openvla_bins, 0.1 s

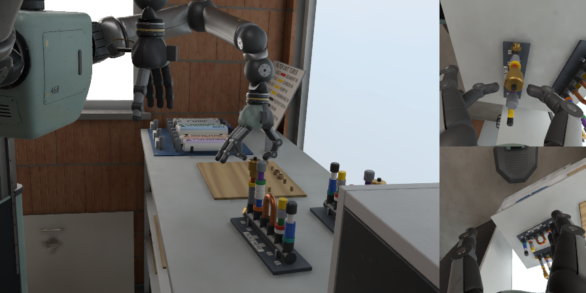R -149 -84 1075, -4 96 27, 20 -25 95, 126, tips 0 -75 145, 23 74 147, 0 74 147, -23 74 147. L 91 36 1329, -4 99 12, 95 1 30, 43, tips 0 32 129, 23 -93 137, 0 -29 131, -23 -94 136. Base. Camera 573, 4 -96 -27

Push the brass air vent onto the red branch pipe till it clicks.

128 128 128 128 128 128 255 128 128 128 128 128 128 128 128 128 128 128 128 128 128 128 128 128 128 82 128 128 128 128 126 126 128 128 128 128 128 128 128 128 128
